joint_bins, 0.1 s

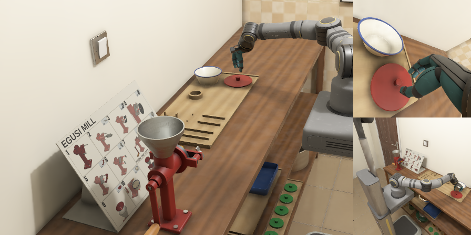R joints 71 87 80 68 66 -58 -123, 559 -364 83, 0 0 -100, 65 -76 0, 35, tips 13 16 104, 18 63 105, 3 63 105. Torso joints 583. Base. Camera -65 1501 909, 40 -79 -47, -91 -41 -8

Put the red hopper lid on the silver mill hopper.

126 131 126 126 126 131 129 109 128 128 128 128 128 128 128 128 128 128 128 128 128
